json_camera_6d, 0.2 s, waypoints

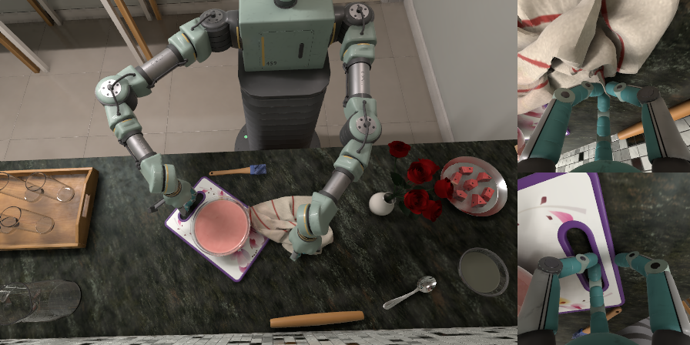R -253 102 1014, 5 36 93, -17 -92 36, 21, tips 0 -18 143, 17 16 145, -9 -10 141. L 134 249 924, -1 55 83, 99 14 -7, 5, tips 0 12 145, 7 -4 144, -10 -6 144. Base. Camera 1899, -4 -35 -93
{"right": {"position": [-0.253, 0.102, 1.014], "rotation": [-0.984, 0.176, -0.014, -0.169, -0.917, 0.362], "gripper": 0.021, "thumb": [0.000, -0.018, 0.143], "index": [0.017, 0.016, 0.145], "middle": [-0.009, -0.010, 0.141]}, "left": {"position": [0.134, 0.249, 0.924], "rotation": [0.152, -0.822, 0.549, 0.988, 0.135, -0.072], "gripper": 0.005, "thumb": [0.000, 0.012, 0.145], "index": [0.007, -0.004, 0.144], "middle": [-0.010, -0.006, 0.144]}, "base": [0.000, 0.000, 0.000]}

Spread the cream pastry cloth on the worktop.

{"right": {"position": [-0.258, 0.102, 1.021], "rotation": [-0.986, 0.167, -0.017, -0.162, -0.922, 0.351], "gripper": 0.006, "thumb": [0.000, -0.014, 0.142], "index": [0.008, 0.005, 0.140], "middle": [0.005, -0.002, 0.138]}, "left": {"position": [0.142, 0.218, 0.899], "rotation": [0.130, -0.843, 0.522, 0.991, 0.113, -0.066], "gripper": 0.007, "thumb": [0.000, 0.012, 0.145], "index": [0.008, -0.005, 0.145], "middle": [-0.011, -0.007, 0.145]}, "base": [0.000, 0.000, 0.000]}
